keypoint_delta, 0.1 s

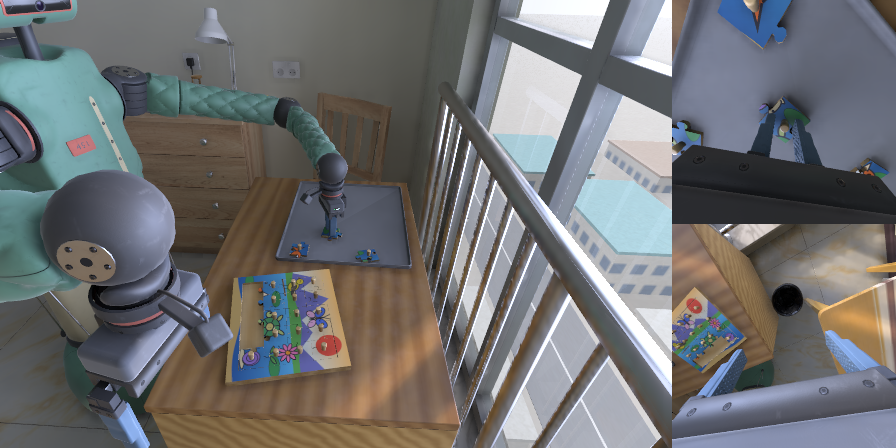R -169 377 237, 0 100 0, -26 0 -96, 110. L -3 676 962, 0 100 0, -32 0 95, 25. Base. Camera 702, 1 56 83, 100 -2 0

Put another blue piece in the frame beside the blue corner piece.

R500500500500500500500500500 L500500500508499476492499524 B500500500
